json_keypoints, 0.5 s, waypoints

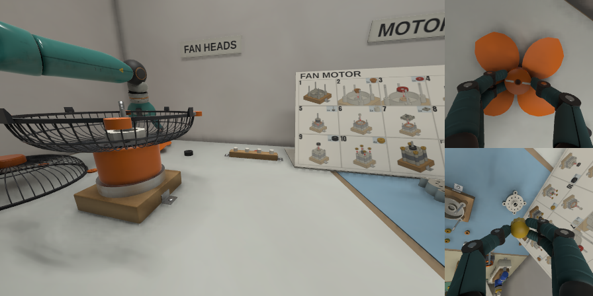R 486 -320 209, 31 -5 -95, 81 53 24, 23, tips 0 -21 145, 12 19 146, -12 20 146. L 658 450 35, 21 12 -97, 47 -88 0, 35, tips 0 26 145, 12 -26 146, -12 -26 146. Base. Head 15 16. Camera 189 24 163, 93 25 -27, 26 -97 0
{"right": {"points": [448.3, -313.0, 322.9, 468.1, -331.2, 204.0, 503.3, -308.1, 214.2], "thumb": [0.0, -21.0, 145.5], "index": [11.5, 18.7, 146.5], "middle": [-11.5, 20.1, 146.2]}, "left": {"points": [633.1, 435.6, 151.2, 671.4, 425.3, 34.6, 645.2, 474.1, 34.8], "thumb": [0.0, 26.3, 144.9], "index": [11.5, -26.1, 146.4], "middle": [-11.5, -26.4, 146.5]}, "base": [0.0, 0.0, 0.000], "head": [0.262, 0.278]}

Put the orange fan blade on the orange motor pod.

{"right": {"points": [433.0, -312.5, 323.2, 457.9, -326.9, 205.9, 481.0, -311.7, 212.3], "thumb": [0.0, -4.7, 139.5], "index": [11.5, 8.7, 142.8], "middle": [-11.5, 5.1, 141.1]}, "left": {"points": [633.2, 435.2, 174.2, 668.0, 431.4, 57.7, 648.8, 467.1, 57.8], "thumb": [0.0, 11.0, 140.9], "index": [11.5, -13.6, 143.4], "middle": [-11.5, -14.4, 143.5]}, "base": [0.0, -0.1, 0.000]}
